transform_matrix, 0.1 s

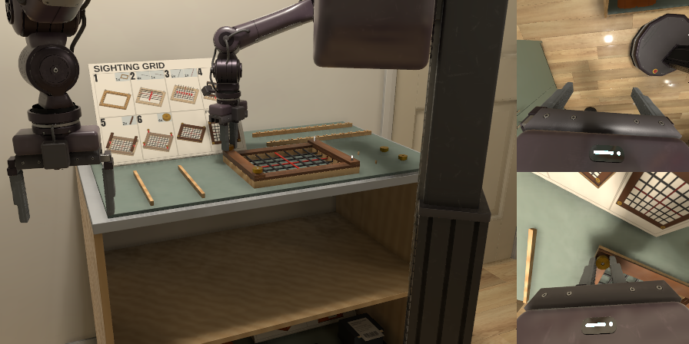R 446 -398 59, 0 0 -100, -38 -92 0, 24. L 450 329 161, 0 0 -100, -88 -47 0, 110. Base. Camera -15 939 463, 26 -91 -32, -96 -27 0
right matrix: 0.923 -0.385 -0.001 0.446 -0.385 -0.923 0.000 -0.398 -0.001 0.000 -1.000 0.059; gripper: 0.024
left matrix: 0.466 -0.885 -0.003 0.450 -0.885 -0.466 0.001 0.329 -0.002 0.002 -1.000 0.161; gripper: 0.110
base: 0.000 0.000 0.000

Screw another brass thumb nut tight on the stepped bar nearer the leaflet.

right matrix: 0.621 -0.784 -0.002 0.446 -0.784 -0.621 0.001 -0.398 -0.002 0.001 -1.000 0.060; gripper: 0.000
left matrix: 0.466 -0.885 -0.003 0.450 -0.885 -0.466 0.000 0.329 -0.001 0.003 -1.000 0.161
